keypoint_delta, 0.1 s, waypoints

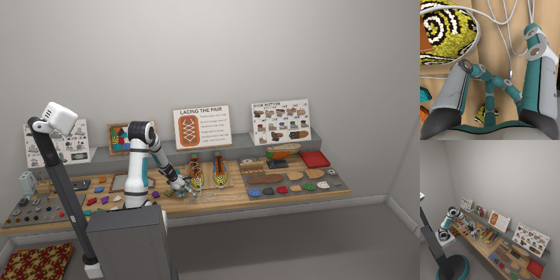R -217 1177 1291, 34 92 18, -75 39 -53, 3, tips 0 -9 132, 90 -29 145, 6 7 133, -6 8 133, -89 -29 145. Base. Camera 1203, -3 53 85, 100 5 0

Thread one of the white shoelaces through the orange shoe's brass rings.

R504510492496502498503498503t500503499i500500500m495495495r504495495l500500500 B500500500
